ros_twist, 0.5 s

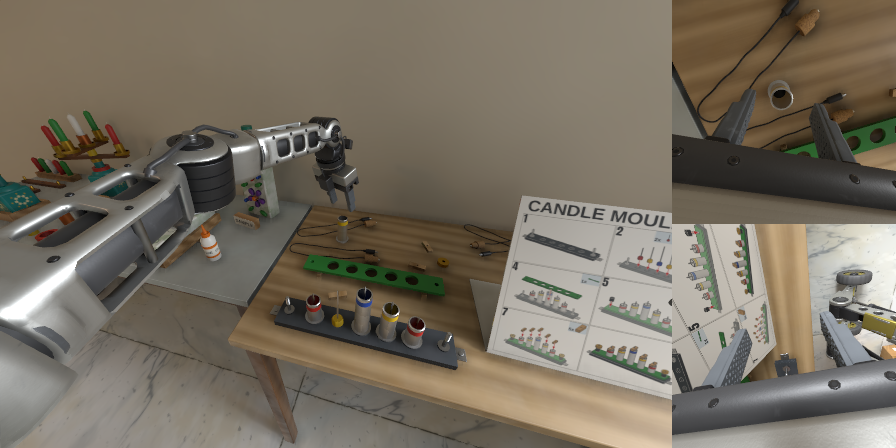R 389 -340 998, 0 1 -100, -99 -13 -1, 72. L 675 183 913, 26 -14 -96, -44 -90 1, 57. Base. Camera 123 27 1244, 78 25 -58, 30 -95 0

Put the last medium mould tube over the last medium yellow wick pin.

right_twist: {linear: {x: -0.014, y: -0.032, z: -0.066}, angular: {x: 0.00, y: 0.00, z: 0.00}}
right_gripper: {position: 0.072}
left_twist: {linear: {x: 0.002, y: 0.001, z: -0.015}, angular: {x: 0.00, y: -0.01, z: 0.02}}
left_gripper: {position: 0.060}
cmd_vel: {linear: {x: 0.000, y: 0.000}, angular: {z: 0.000}}
